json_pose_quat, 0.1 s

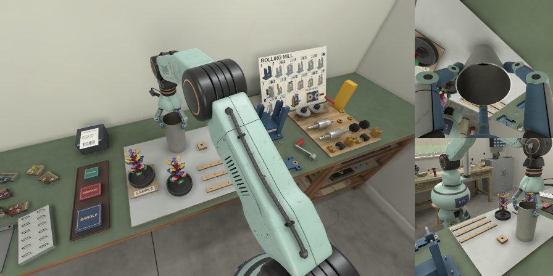R 633 -81 170, 0 0 -100, -12 -99 0, 80, tips 0 -48 146, 42 23 147, -43 23 147. Base. Camera 38 164 735, 56 -40 -73, -58 -82 0
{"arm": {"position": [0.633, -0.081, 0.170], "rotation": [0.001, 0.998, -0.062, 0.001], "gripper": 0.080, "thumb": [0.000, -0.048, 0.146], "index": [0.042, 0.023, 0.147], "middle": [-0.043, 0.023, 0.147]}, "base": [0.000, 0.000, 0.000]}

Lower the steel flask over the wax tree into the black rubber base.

{"arm": {"position": [0.633, -0.081, 0.190], "rotation": [0.000, 0.998, -0.062, 0.002], "gripper": 0.065, "thumb": [0.000, -0.023, 0.141], "index": [0.005, 0.003, 0.133], "middle": [-0.004, 0.003, 0.133]}}
